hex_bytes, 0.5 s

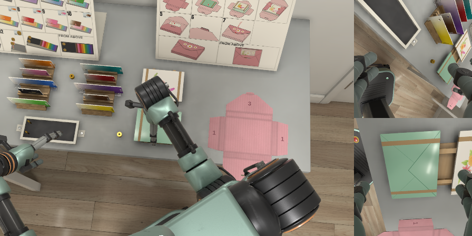R -58 1214 377, 0 100 2, 9 -2 100, 125, tips 0 -72 146, 12 71 147, -12 71 147. L -373 1168 277, 37 81 45, 65 -58 50, 101, tips 0 60 146, 12 -58 147, -12 -58 147. Base. Camera 1308, 0 95 30, 100 0 0

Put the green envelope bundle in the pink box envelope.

81880E80B8067FB80001A80080080080080080080080080081B7EF80C8047FC7FE33A800800800800800800800800800808800800
